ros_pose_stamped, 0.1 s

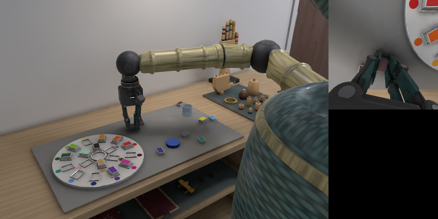R 753 70 35, 0 0 -100, 22 98 0, 20. Camera -166 452 578, 78 -44 -44, -49 -87 0
pose: {position: {x: 0.7532, y: 0.0703, z: 0.0350}, orientation: {x: 0.111, y: 0.994, z: 0.000, w: 0.000}}
gripper: {position: 0.0196}

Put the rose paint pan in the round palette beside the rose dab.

pose: {position: {x: 0.7530, y: 0.0707, z: 0.0472}, orientation: {x: 0.112, y: 0.994, z: 0.000, w: 0.001}}
gripper: {position: 0.0158}
